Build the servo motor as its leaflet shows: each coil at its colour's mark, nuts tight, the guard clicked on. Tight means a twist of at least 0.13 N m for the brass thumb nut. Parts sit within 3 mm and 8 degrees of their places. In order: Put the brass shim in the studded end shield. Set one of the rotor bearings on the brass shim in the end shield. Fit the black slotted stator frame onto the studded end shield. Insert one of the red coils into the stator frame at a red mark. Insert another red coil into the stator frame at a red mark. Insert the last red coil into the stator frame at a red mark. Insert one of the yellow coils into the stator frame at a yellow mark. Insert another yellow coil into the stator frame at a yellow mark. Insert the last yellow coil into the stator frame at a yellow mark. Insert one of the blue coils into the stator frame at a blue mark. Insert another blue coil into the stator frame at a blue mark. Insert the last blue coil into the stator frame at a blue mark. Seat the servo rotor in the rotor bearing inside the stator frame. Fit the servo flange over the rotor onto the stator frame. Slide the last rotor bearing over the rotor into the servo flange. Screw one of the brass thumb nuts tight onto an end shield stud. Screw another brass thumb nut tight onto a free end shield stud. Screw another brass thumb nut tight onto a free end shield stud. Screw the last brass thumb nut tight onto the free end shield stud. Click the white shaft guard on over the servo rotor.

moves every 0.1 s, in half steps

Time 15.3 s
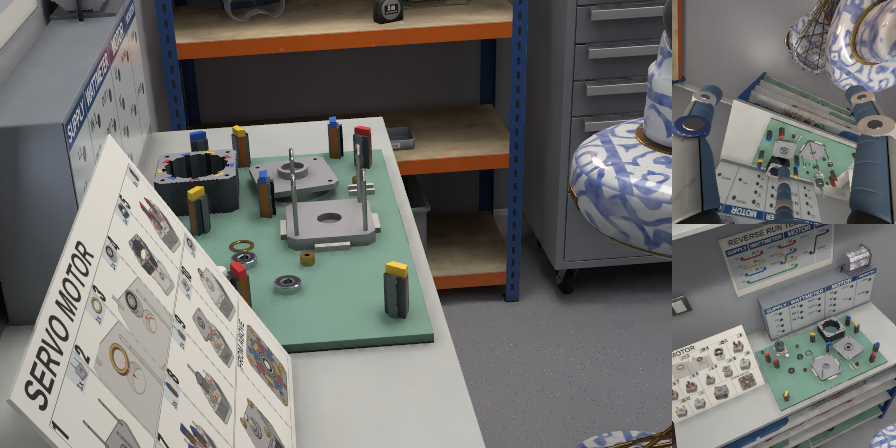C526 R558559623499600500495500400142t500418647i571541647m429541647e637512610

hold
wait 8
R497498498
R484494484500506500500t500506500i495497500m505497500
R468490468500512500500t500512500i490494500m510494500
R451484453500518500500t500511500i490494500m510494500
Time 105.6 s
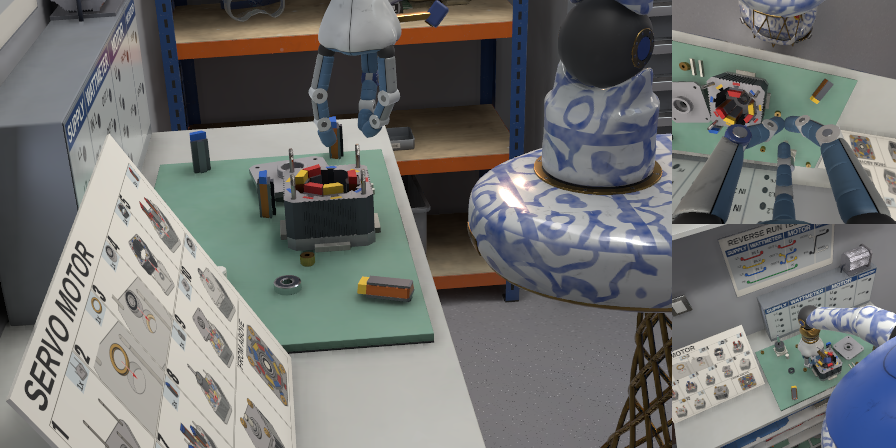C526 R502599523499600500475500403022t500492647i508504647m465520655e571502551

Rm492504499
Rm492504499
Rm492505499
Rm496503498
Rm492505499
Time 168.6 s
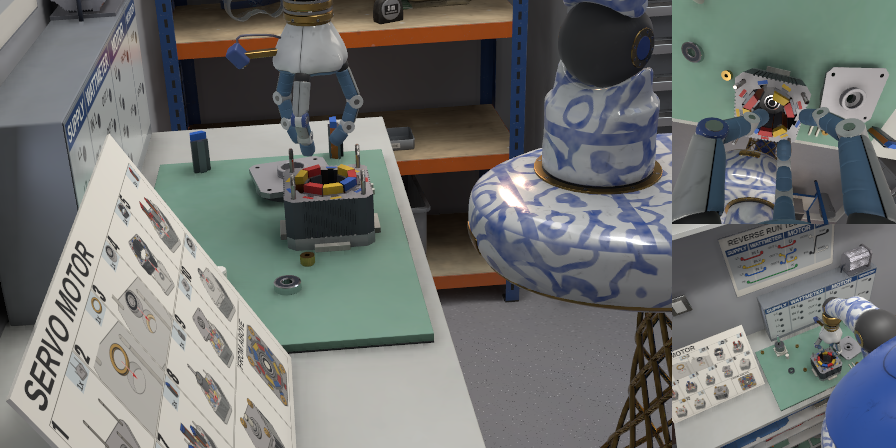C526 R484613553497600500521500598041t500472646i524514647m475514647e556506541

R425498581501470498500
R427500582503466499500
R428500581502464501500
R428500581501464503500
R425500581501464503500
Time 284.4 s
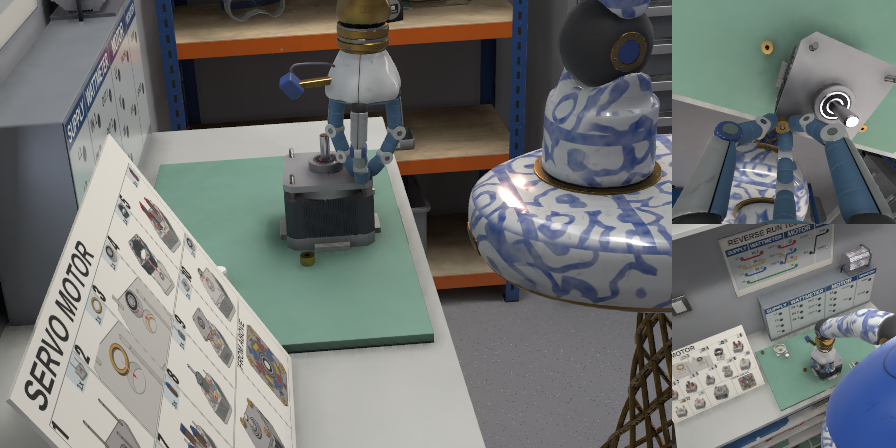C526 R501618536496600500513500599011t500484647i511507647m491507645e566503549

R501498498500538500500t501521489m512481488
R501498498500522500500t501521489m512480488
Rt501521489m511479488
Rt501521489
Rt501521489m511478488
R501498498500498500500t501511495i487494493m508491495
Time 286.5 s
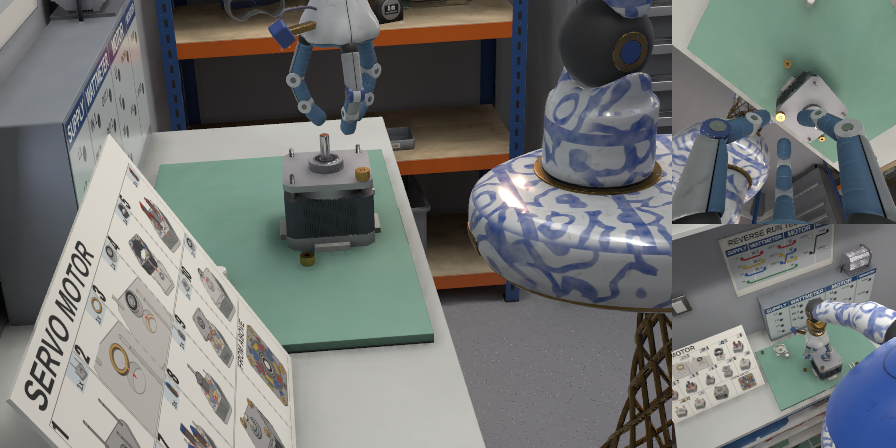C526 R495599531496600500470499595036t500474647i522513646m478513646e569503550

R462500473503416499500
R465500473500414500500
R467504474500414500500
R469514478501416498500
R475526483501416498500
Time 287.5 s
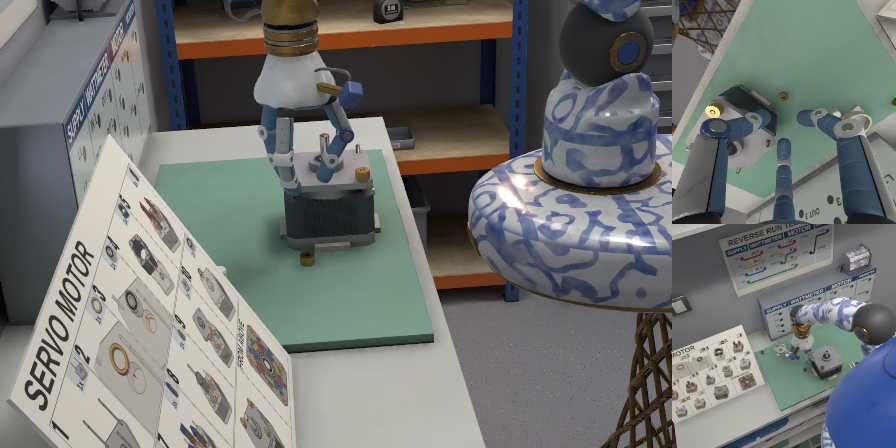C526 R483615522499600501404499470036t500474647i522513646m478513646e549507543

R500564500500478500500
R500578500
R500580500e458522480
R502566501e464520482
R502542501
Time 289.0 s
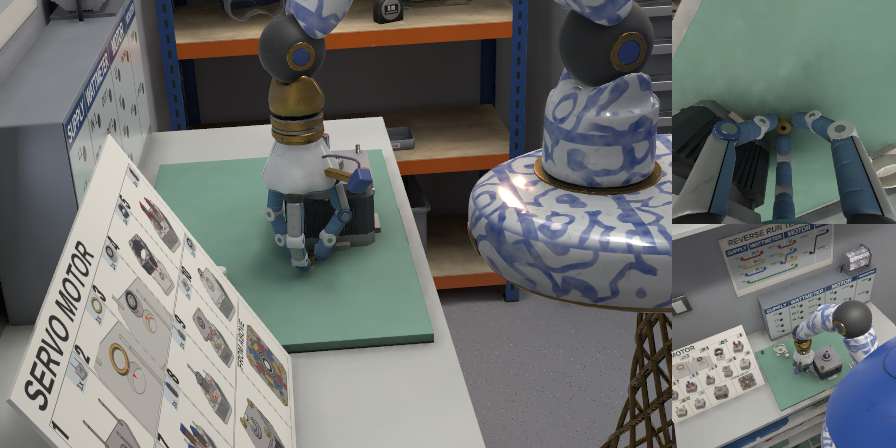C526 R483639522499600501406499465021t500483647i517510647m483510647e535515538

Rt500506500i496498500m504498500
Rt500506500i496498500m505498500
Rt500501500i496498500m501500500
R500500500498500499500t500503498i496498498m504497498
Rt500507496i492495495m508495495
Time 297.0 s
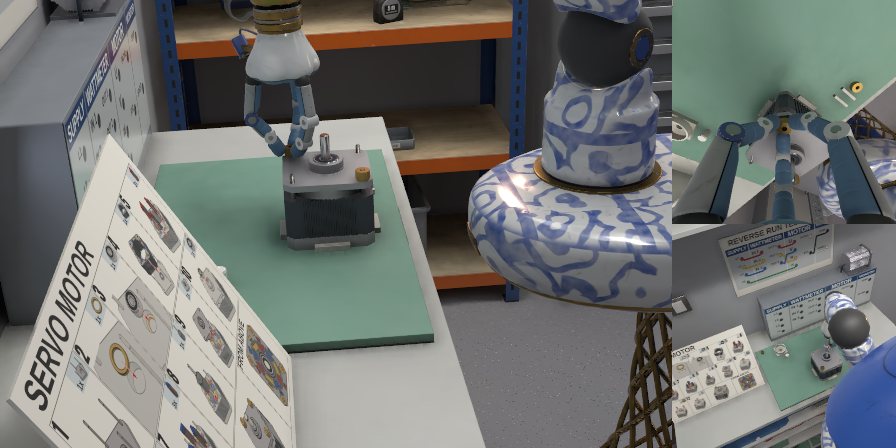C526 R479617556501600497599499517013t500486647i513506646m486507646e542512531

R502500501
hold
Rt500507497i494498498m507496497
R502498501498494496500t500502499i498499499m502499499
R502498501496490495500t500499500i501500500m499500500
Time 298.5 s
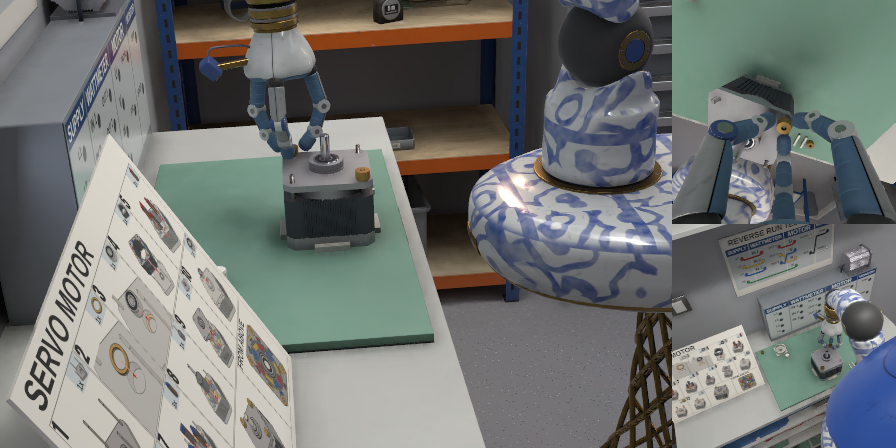C526 R478616556504600495500505600023t500480647i517510646m483510647e542511540

R499500502494382506500
R499498502493382505500
R500498500493382505500
R500500500493382505500
R501500498494382506500
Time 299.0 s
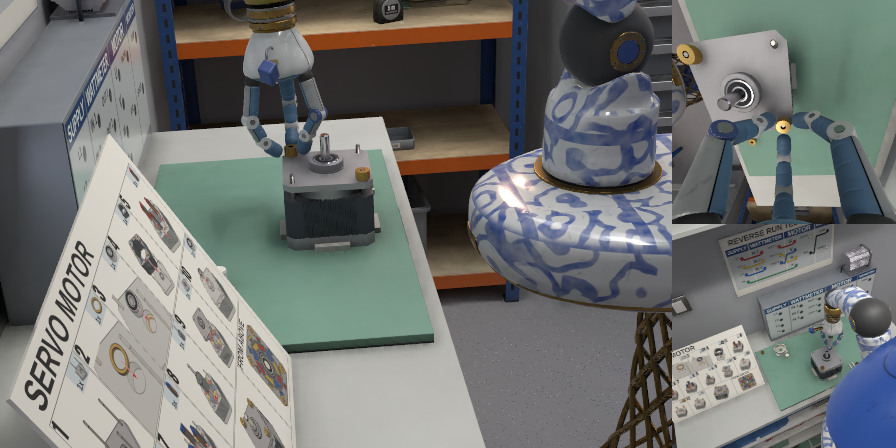C526 R478616556506600495411507544023t500480647i517510647m483510647e542510545

R499500497492382507500
R500500500492382507500
R500500500493382505500
R500498500494382506500
R500498500493382508500
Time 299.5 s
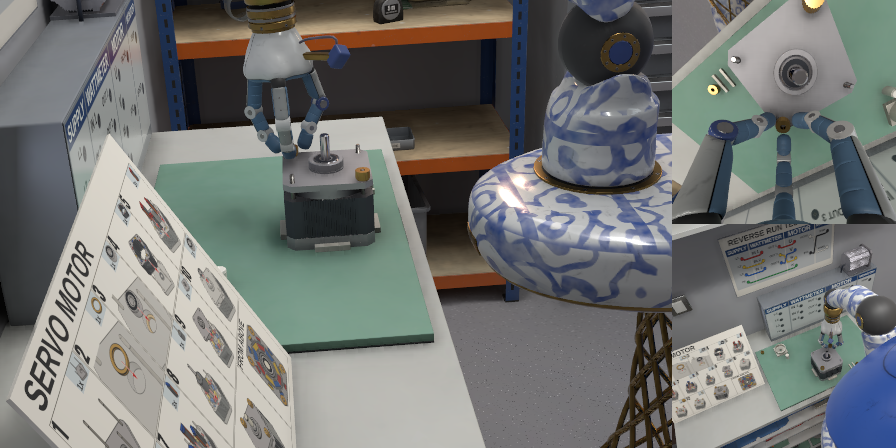C526 R478616556505600496420502440023t500480647i517510647m483510647e543510550

R500500500493382508500
R500500500494382506500
R501500498493382505500
R503500499493382505500
R502500501494382506500
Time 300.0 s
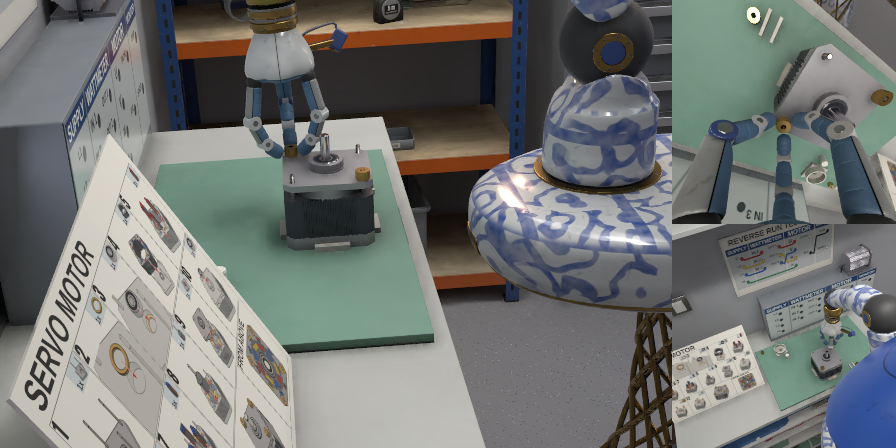C526 R478616556505600496518495402023t500480647i517510647m483510647e543509553

R500498500493382508500e503500506
R500498500492382507500
R500500500494386506500
R501500503495406504500
R502500501495430504500
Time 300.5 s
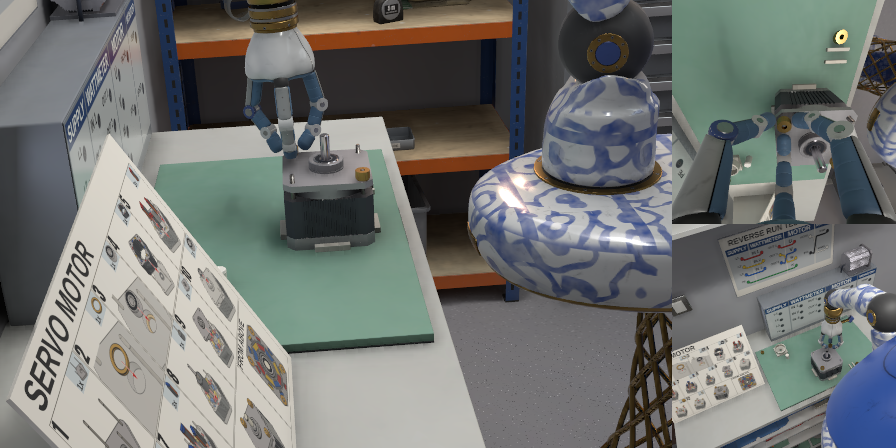C526 R478616556505600496589494455023t500480647i517510647m483510647e544509556

R500500500498460503500
R500500500
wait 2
R500500500
hold
R500502500
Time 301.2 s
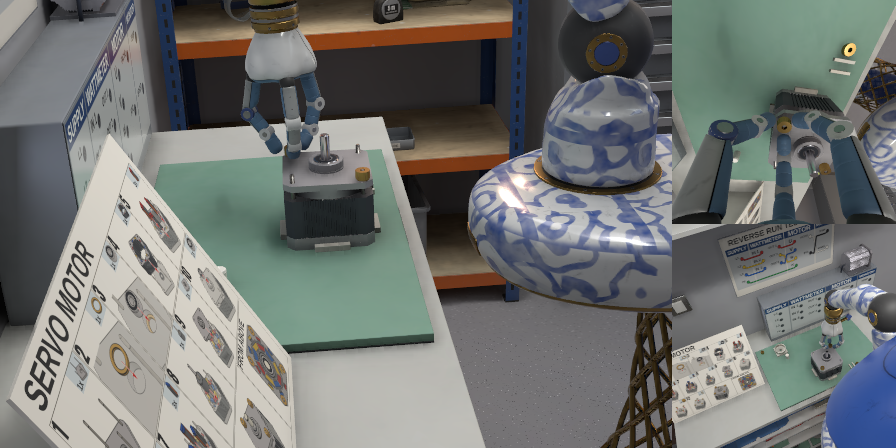C526 R478616556504600496596495471023t500480647i517510647m483510647e544509557

hold
hold
hold
R503500499502504501500t500505500i495497500m505497500
R503500499502508504500
R503500499502508504500t500505500i495497500m505497500
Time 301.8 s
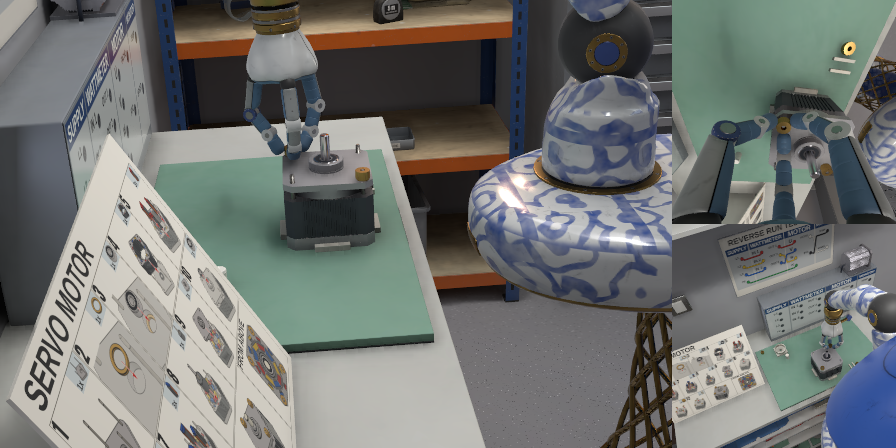C526 R479617556503600497595496468017t500484647i514508647m486508647e545509556

R503500499502512504500t500501500i499499500m505497500
R501500498503530502500t500503498i497498498m503499498
R501500498503552499500t500507496i491495495m508496495
R500500500504582498500t500511494i486493492m511493492
R498500499505606496500t500512495i485493492m512492493
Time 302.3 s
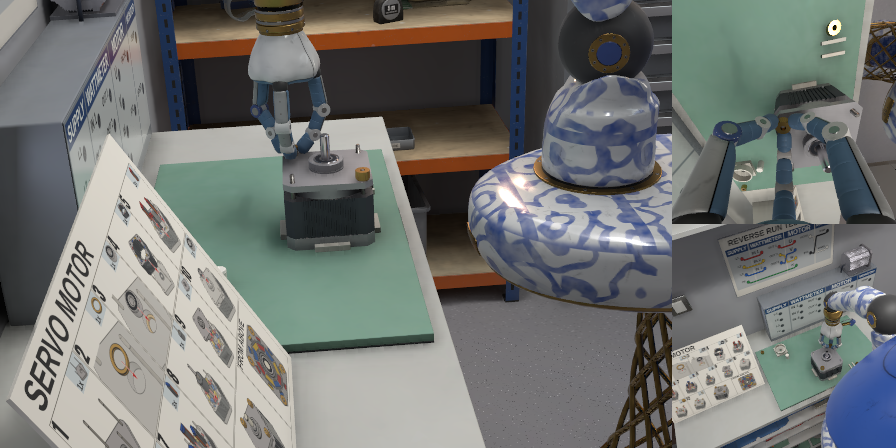C526 R479617556501600499575498434013t500484646i513507647m489507646e546508555

R499500497505616496500t500512495i485492492m512492493
R498498499504618498500
R498498499504620498500
R497500501503620495500
R497500501503618495500
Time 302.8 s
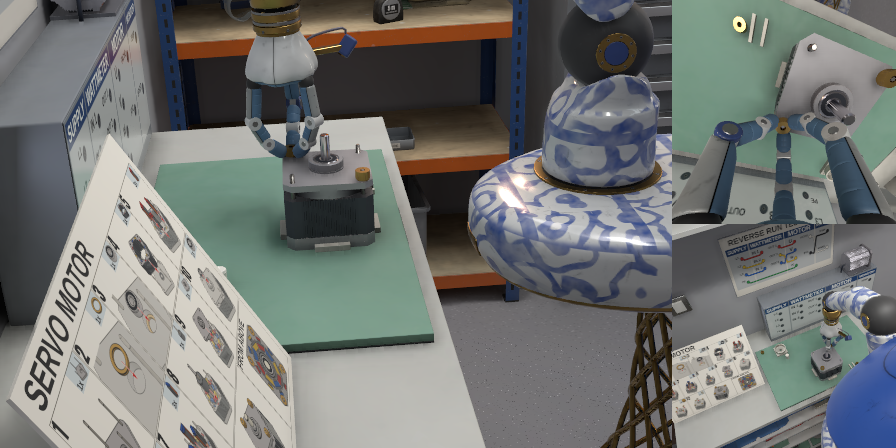C526 R478617556503600499475500403012t500484647i512507647m489506646e544509551

R497498501505618496500
R497498501504618498500
R499500502504618498500
R499500502504618498500
R499498502505618496500e498502480
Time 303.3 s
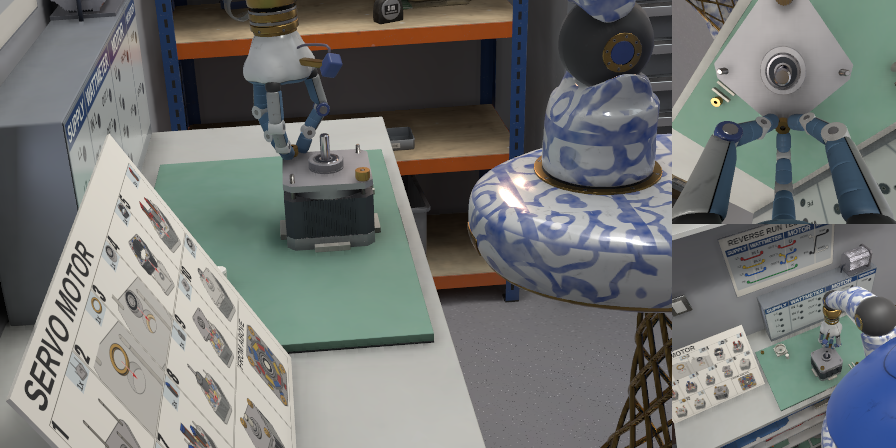C526 R478617556504600498402503478012t500484647i512506647m488506646e543510548

R499498502503620495500
R501500503504618498500
R501498503504618498500
R502498501505618496500
R502500501503618495500
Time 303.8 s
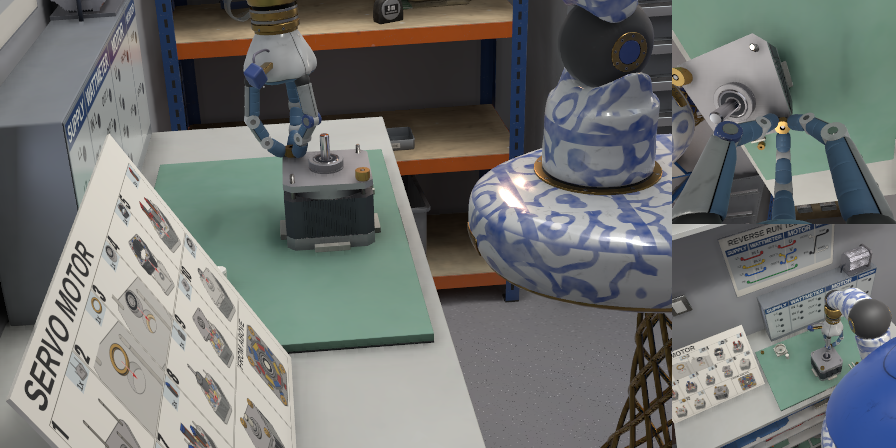C526 R478617556504600496429505570012t500484647i512506647m488506646e543510544

R502498501504618498500
R503498499504618498500t500513494i487492493
R503500499505618496500
R503500499503620495500e500504472
R503498499505620496500
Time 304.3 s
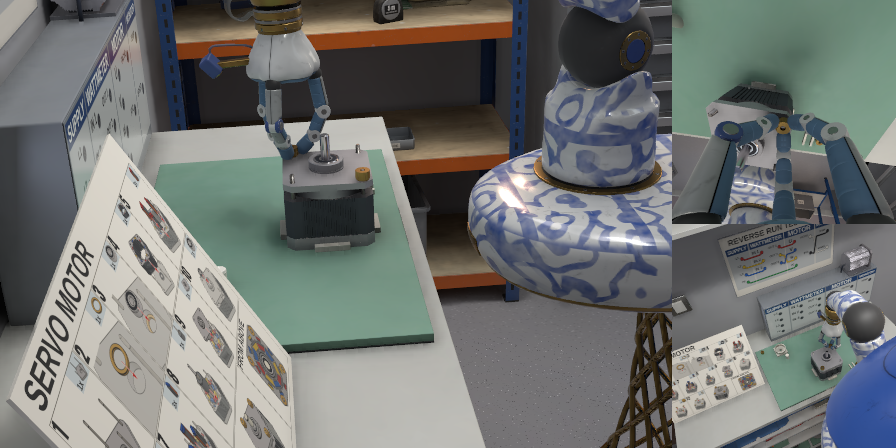C526 R479617556502600496530503595012t500485647i512507647m488506646e543510539

R503498499505618496500
R501500498505614496500
R501500498504594498500
R501498498503568499500
R502498501501536498500
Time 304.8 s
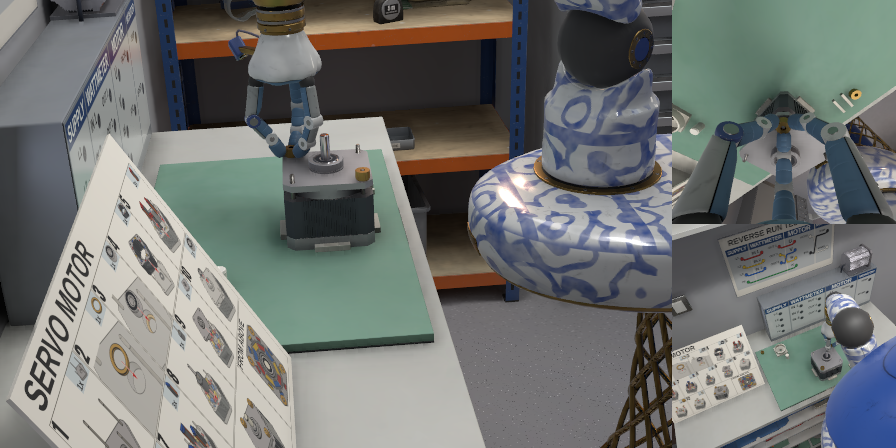C526 R479617556500600498597500523012t500485647i512507647m488507646e543512532

hold
hold
R500498500500500500500
Rt500511494i487492492m511492493
R500498500498496499500t500505497i494496496m505496497
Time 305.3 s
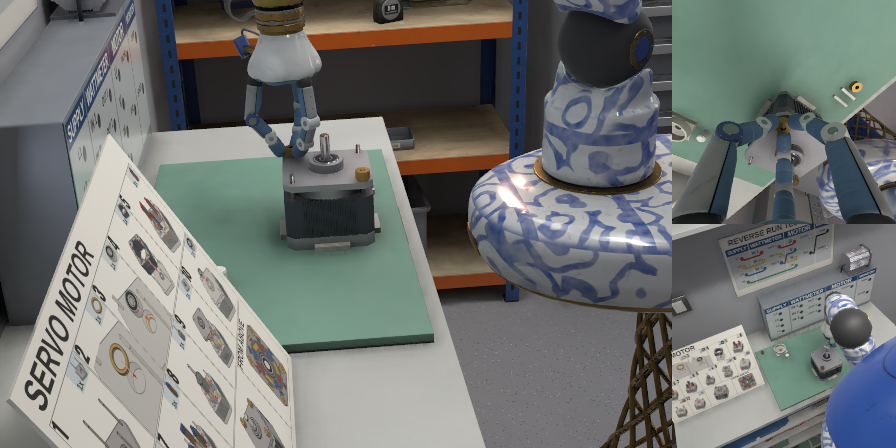C526 R479617556501600498598500518012t500485647i512507647m488506646e543512532

R500498500496492495500t500499500i500499500m500500501
R499498502494492494500t500499500i501500500m499501500
Rt500499500i501501500m499501500
R500498500500482500500t500498500i502501500m499501499
R498498499499458502500t500497500i503502500m498502499
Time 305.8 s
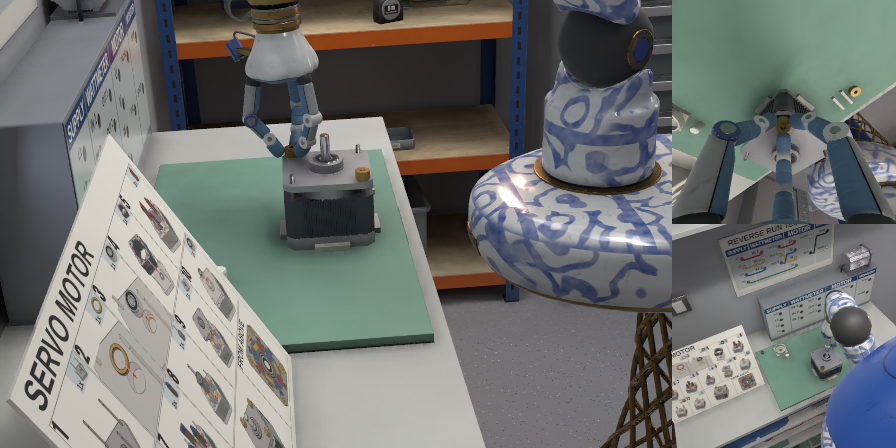C526 R479617556504600496595498531018t500482647i514508647m486508647e541513533

R498498499496428502500t500497500m497502500
R499498502494402503500t500499500i503502500
R499498502492388507500
R499500502493382508500
R500500500493382508500
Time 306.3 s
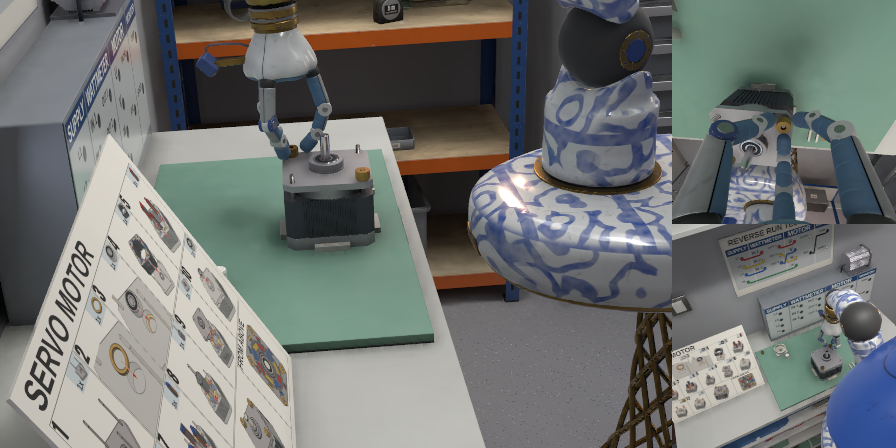C526 R479617556505600495529503596023t500480647i517510647m483509647e542511539

R500500500492382507500
R500500500493382505500
R500498500494382506500
R498498499493382508500
R500500500492382507500
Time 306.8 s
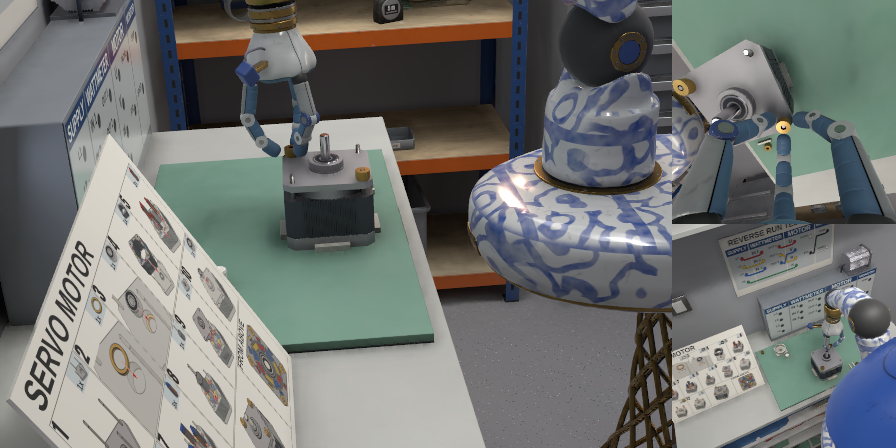C526 R478616556505600495428507569024t500480647i518510647m483509647e542510544

R500500500493382505500
R500500500493382505500
R500500500493382505500
R500500500492382507500
R500498500493382508500
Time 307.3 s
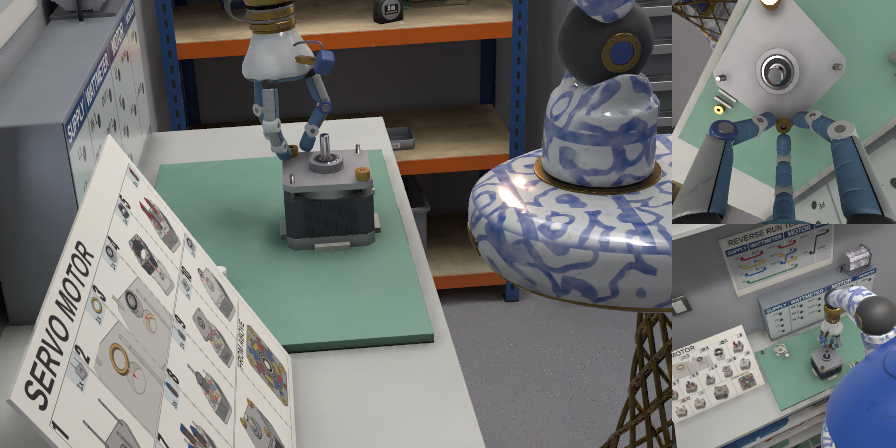C526 R478617556506600495403505477024t500480647i518510647m483509647e542510549

R501498498493382508500
R501500498494382506500
R500500500494382506500
R500500500493382505500
R500500500493382505500
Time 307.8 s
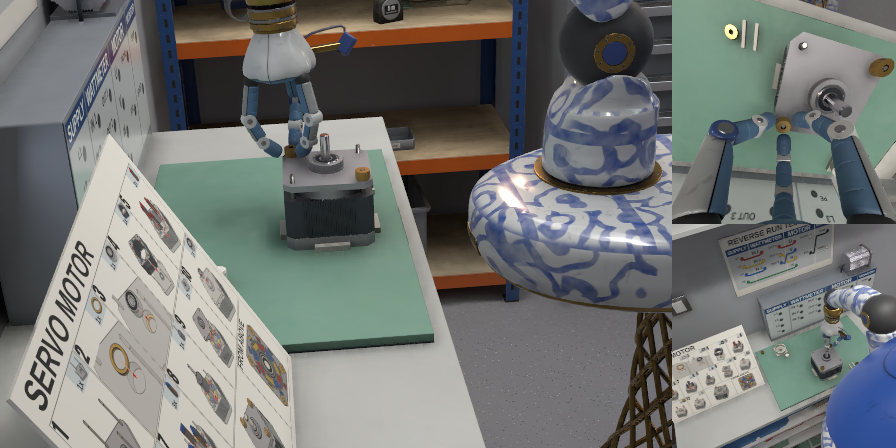C526 R478617556505600496477497403024t500480647i518510647m483509647e543509553

R500500500492382507500
R502498501493382508500e505498507
R502498501493382508500
R501500498494384506500
R500502500494398506500
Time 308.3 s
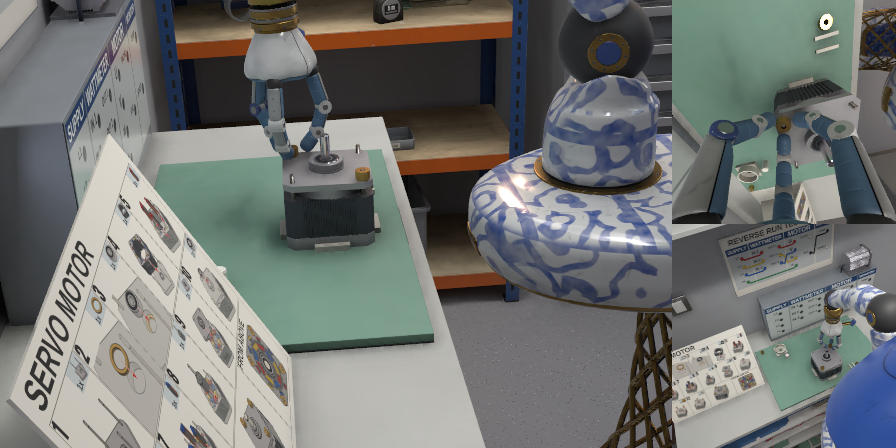C526 R479617556504600496582494443024t500480647i518510647m483509647e544509556

R500502500495418504500
R500500500496448502500
hold
R500500500500496500500
R502500501500500500500
hold
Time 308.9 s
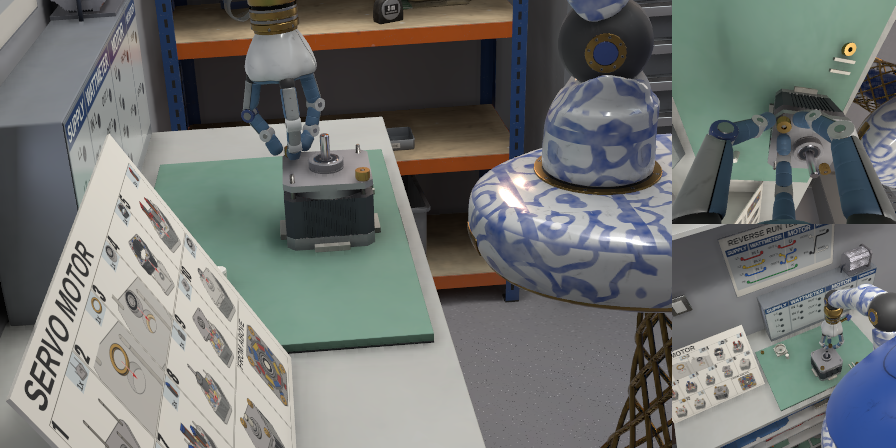C526 R479617556505600495596494471024t500480647i518510647m483509647e544509557

hold
hold
R500502500501504503500t500504500i496497500m503498500
R501502498504508505500t500506500i494497500m505498500
R501502498504510505500t500506500m505497500
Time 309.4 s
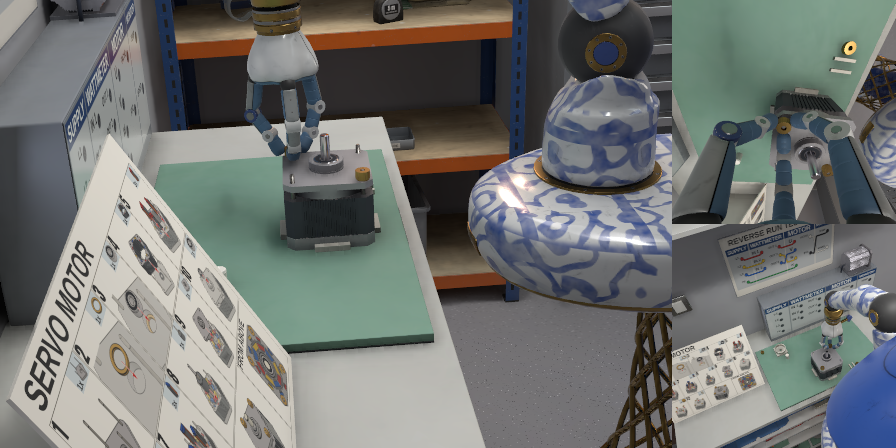C526 R479617556502600497595497467016t500484647i514508648m486508647e545509557

R503500499504512505500i494497499m505497500
R501500498503530502500t500501499i498499499m505497500
R501500498503552499500t500506497i493496496m506497496
R499500497502582497500t500511495i488493493m510494493
R498500499502606497500t500514494i483491491m513492491
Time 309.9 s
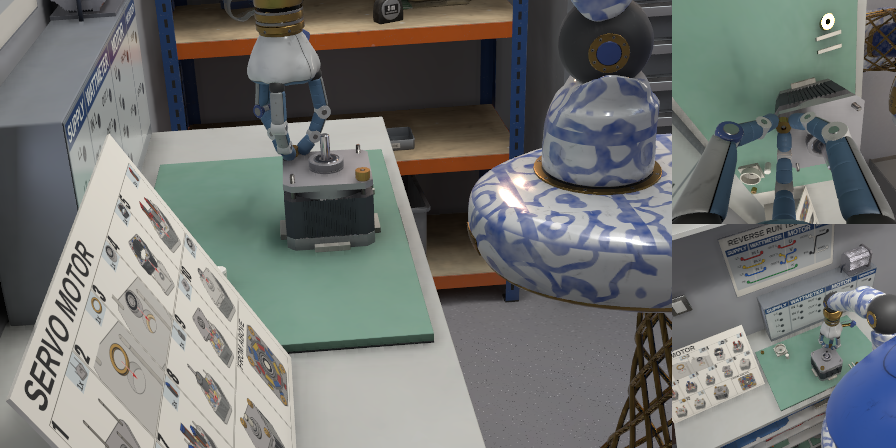C526 R479617556501600499567498426013t500485647i513507647m489507646e545508555

R498500499505616496500i484492491
R498500499505618496500t500513494
R498500499504618498500
R498498499504618498500
R498498499503618495500
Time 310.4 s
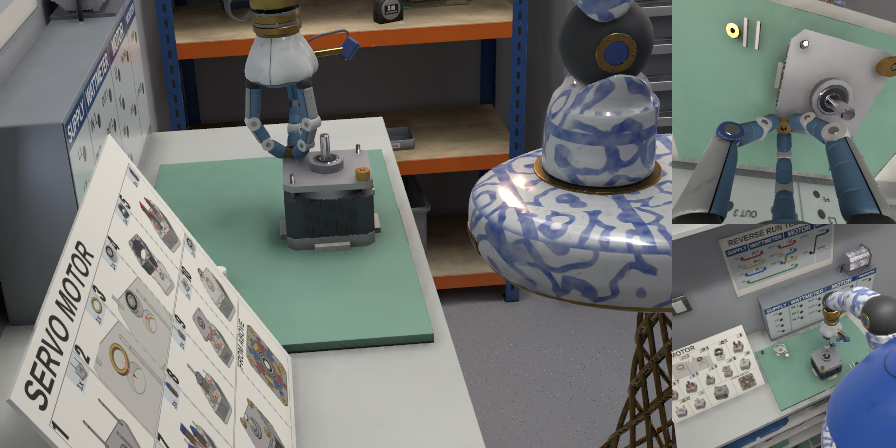C526 R478617556503600500465501406012t500485647i513507647m489507646e544509552

R498500499502620497500
R498500499504620498500
R498498499505618496500e495504481
R497498501503618495500
R499498502502618497500
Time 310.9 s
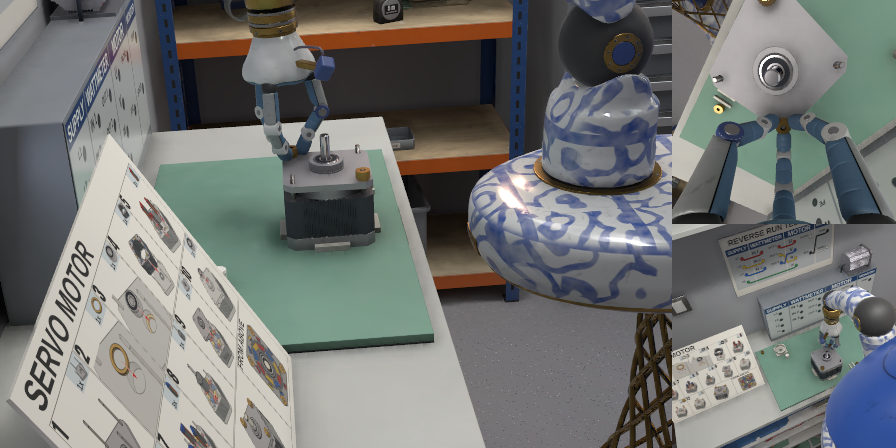C526 R478617556505600498402504478012t500485647i512507647m489506646e543510548

R501498503504618498500
R501500503505618496500
R501500503505618496500
R501498503504618498500
R502498501504618498500
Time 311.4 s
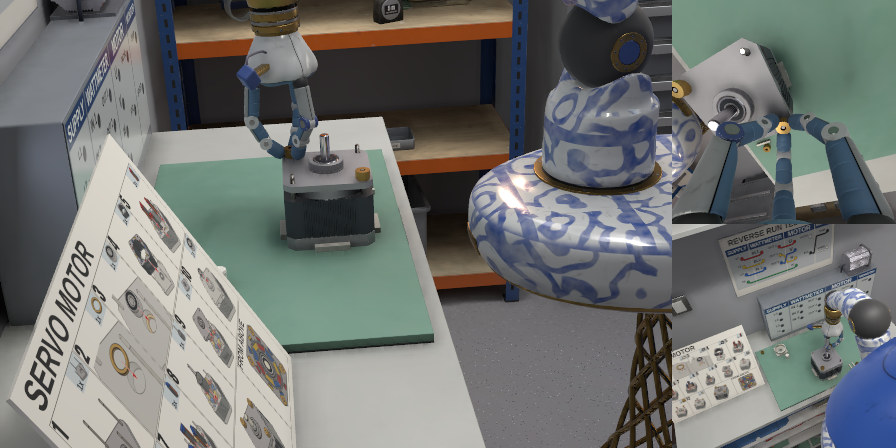C526 R478617556503600496445505584012t500485647i512507647m489506646e543510544

R502498501504620498500
R502500501505620496500e501502475
R502500501503618495500
R502498501504618498500
R502498501504618498500
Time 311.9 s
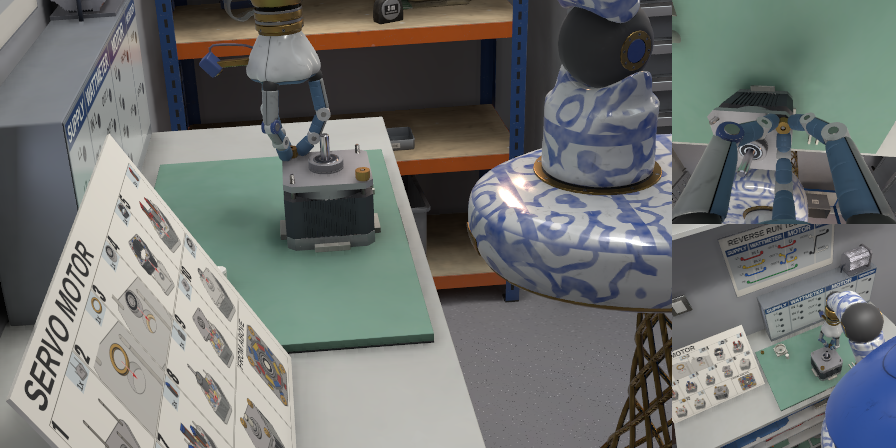C526 R479617556501600496541503591012t500485647i512507647m488506646e543510539

R503498499505618496500i486492492m512492492
R503500499503614495500
R503500499502594497500
R503498499504568498500
R502498501503538499500
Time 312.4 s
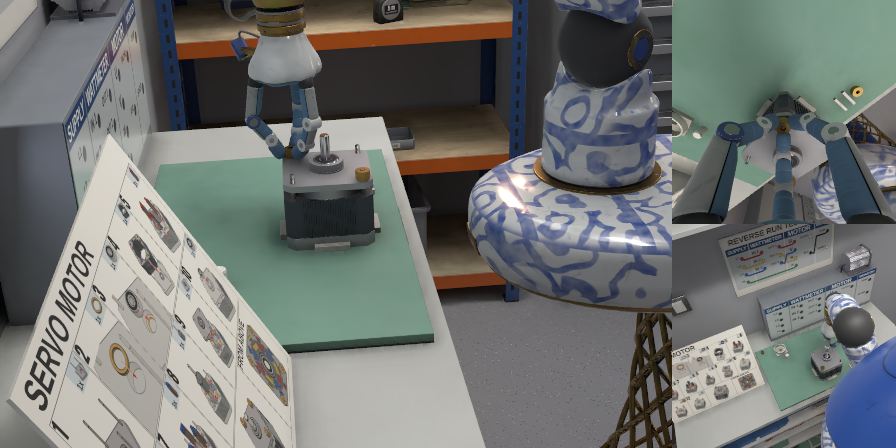C526 R479617556500600498598500520012t500485647i512507647m488506646e543511533

hold
hold
R500498500496494495500t500510495i490493495m510494495
R500498500495490493500t500503498i497498498m504498498
R499498502t500499500i501500500m499500500
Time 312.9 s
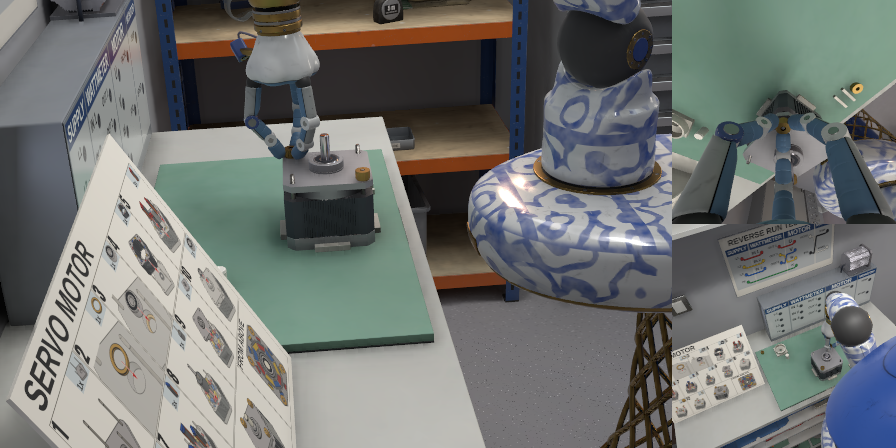C526 R479617556503600496598498520013t500485647i512507647m487506647e542512533

R500498500498494499500t500499500i501500500m499501500
R500496500497472501500t500498500i502501500m499501500
R498496499497446501500t500498500i502501500m498501500
R499498502496416502500t500496500i504502500m497502500
R499498502494394506500
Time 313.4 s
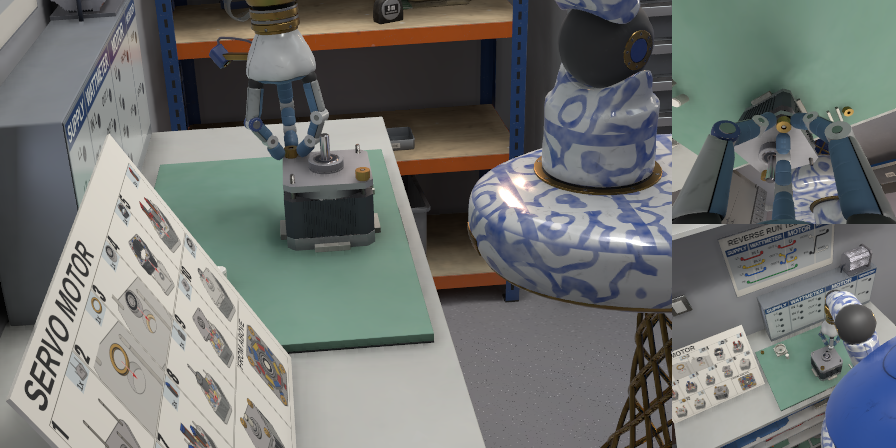C526 R479617556505600495577499564021t500480648i516509647m484508647e541512536

R499498502492384507500
R500500500492382507500t500500499
R498500499493382508500t500501499
R500500500494382506500i500500499
R500498500494382506500m500501500
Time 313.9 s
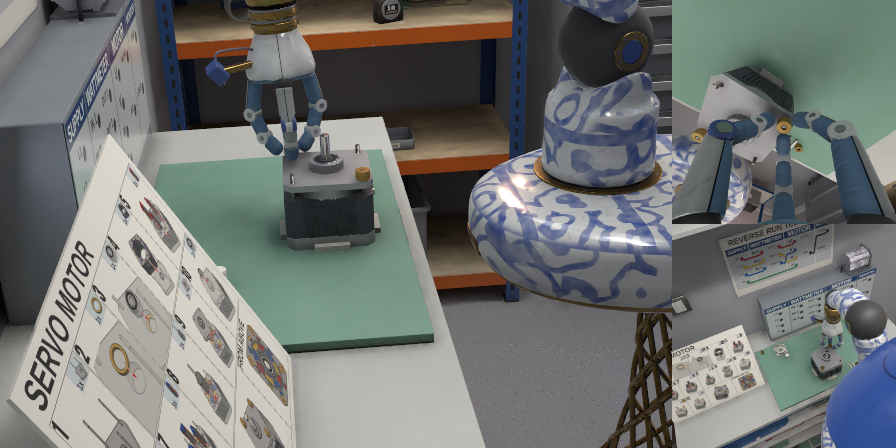C526 R479617556505600495478506597024t500480647i517510647m483509647e542511542

R500498500492382507500
R500500500492382507500
R500500500494382506500
R498500499494382506500
R500500500493382505500
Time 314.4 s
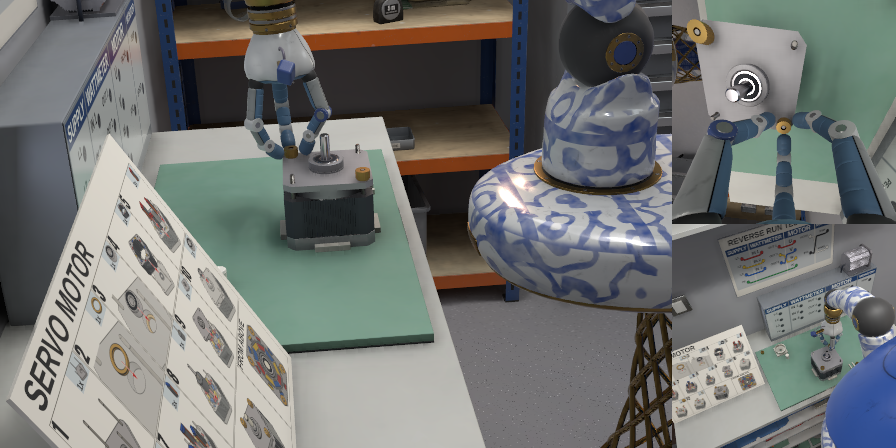C526 R478617556505600496406506534024t500480647i517510646m483510647e542510547

R500500500493382505500
R500498500492382507500
R500498500493382508500
R500500500494382506500
R501500498494382506500
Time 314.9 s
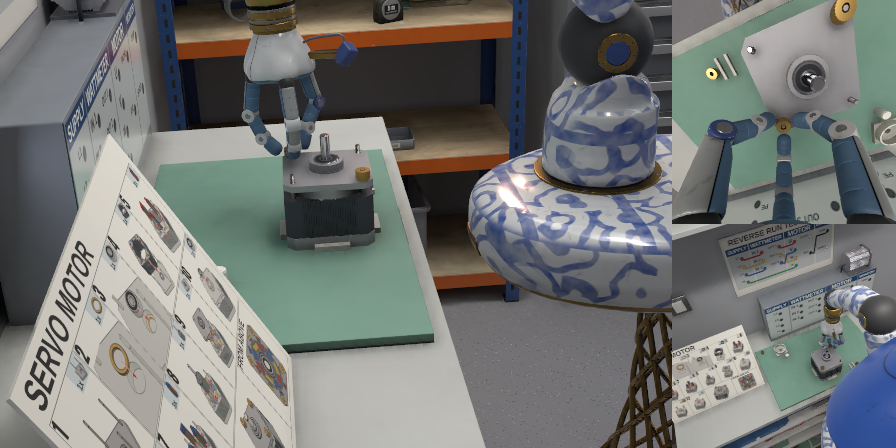C526 R478617556505600496427501431024t500480647i517510646m483510647e543510551

R500500500493382505500
R502498501493382505500e501500505
R500500500493382508500
R501500498493382508500
R502500501494382506500
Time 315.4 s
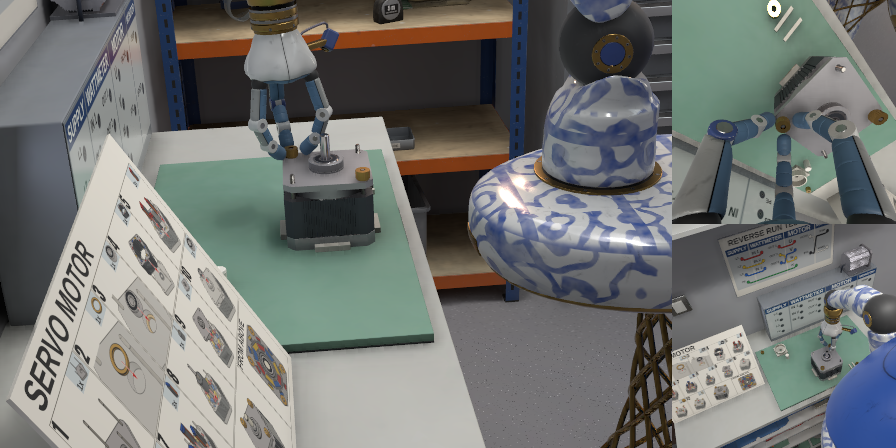C526 R479617556504600496539494408024t500480647i517510646m483510647e544509554

R502500501493382505500
R500500500493386505500
R500500500494406506500
R500502500495430504500
R500502500498462503500
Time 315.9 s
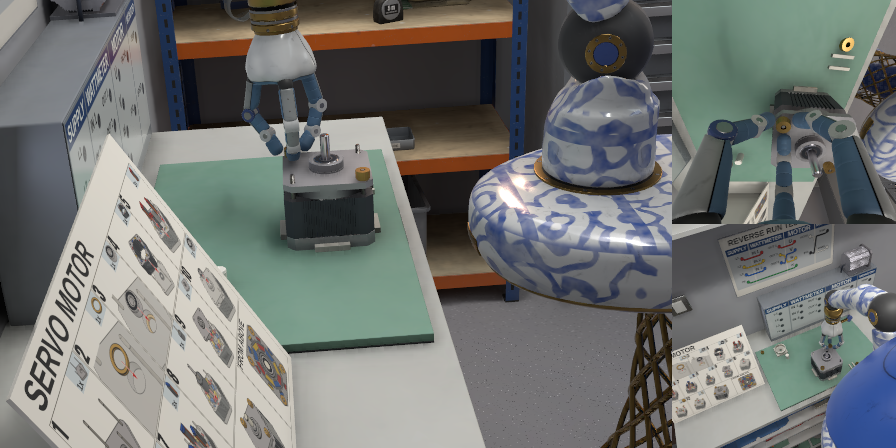C526 R479617556505600495594494465024t500480647i517510646m483510647e544510557

R500500500499486502500
hold
hold
R500500500502504501500t500503500i498499500m503498500
R502502501504508505500t500505500i496498500m505497500
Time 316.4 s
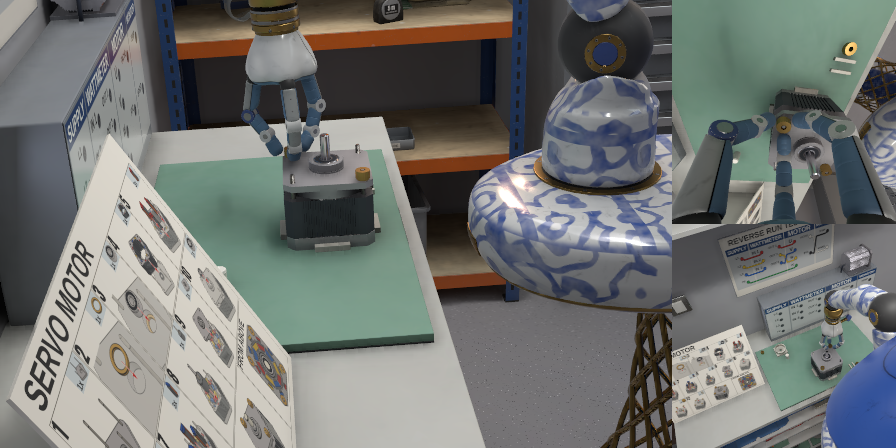C526 R479617556503600496595496470022t500481647i517510646m484509647e544509557

R502502501504510505500t500505500
R503500499504512505500t500505500i496498500m505497499
R501500498503530502500t500500499i496498500m501499499
R501498498503554499500t500499499i496498500
R500500500502582497500t500505497i496498497m506496497
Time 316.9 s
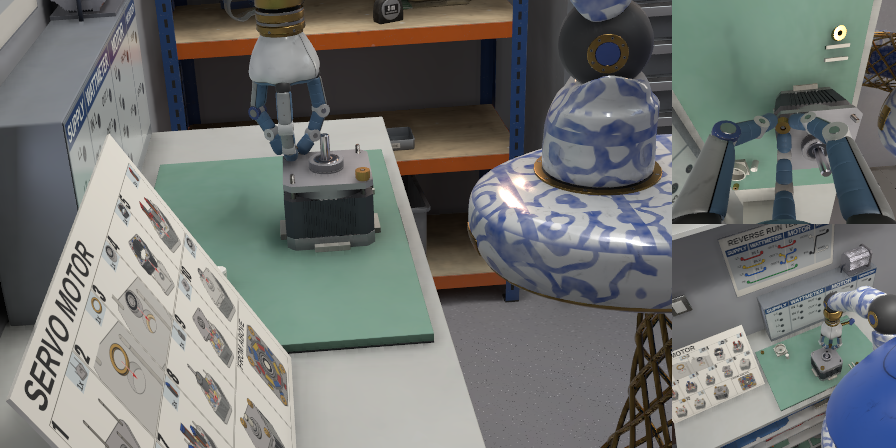C526 R479617556501600499581499441016t500483647i513507647m487508647e546509556

R498500499502606497500t500511496i491495495m511493495
R497500498505616496500t500514495i488493492m515490492
R498500499505618496500m513490492
R498500499504618498500i487494493m512489492
R498498499504620498500i486495493
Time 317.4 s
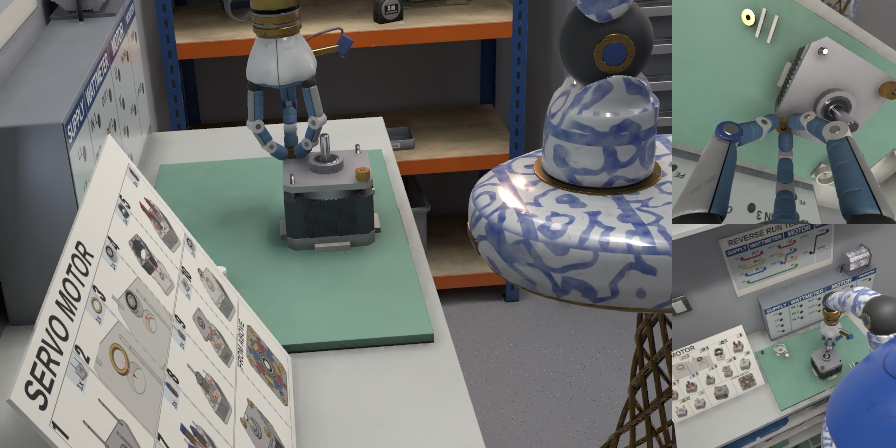C526 R478617556502600499498500400012t500485647i513506646m490508646e544509552

R497500501503620495500m511488492
R497500501503618495500
R499500502505618496500
R499500502504618498500
R499498502504618498500
